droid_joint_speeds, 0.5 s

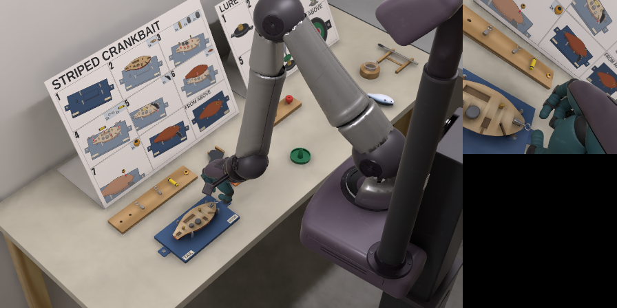R joints -6 45 17 132 51 -42 -25, 419 83 48, -3 -6 -100, 97 -24 -1, 8, tips 18 31 106, 18 63 107, 7 43 74, -10 40 66, -21 39 59. Torso joints 787. Base. Camera -303 1023 1408, 41 -57 -71, -80 -59 1

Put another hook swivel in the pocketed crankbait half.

[-0.17, 0.08, 0.06, -0.54, 1.34, -0.21, -0.32, 0.93, 0.000, 0.000, 0.001, 0.000, -0.001, 0.002, 0.000, 0.000, 0.001, 0.000, 0.000, 0.001, 0.002, 0.000, 0.000, 0.000, 0.000, 0.000, 0.000]
